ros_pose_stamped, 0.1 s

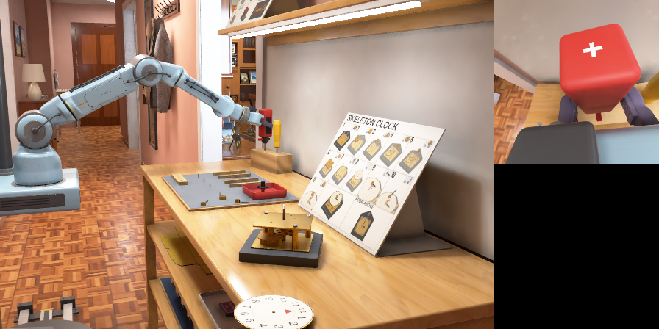R 888 114 171, 90 18 -40, 20 -98 1, 41. Base. Camera 174 -1758 387, 32 93 -19, 95 -33 0
pose: {position: {x: 0.8882, y: 0.1136, z: 0.1712}, orientation: {x: -0.831, y: -0.084, z: -0.547, w: 0.051}}
gripper: {position: 0.0415}
base: {forward: 0.0000, left: 0.0000, turn_left: 0.000}

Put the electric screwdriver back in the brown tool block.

pose: {position: {x: 0.8884, y: 0.1136, z: 0.1654}, orientation: {x: -0.831, y: -0.084, z: -0.548, w: 0.051}}
gripper: {position: 0.0318}
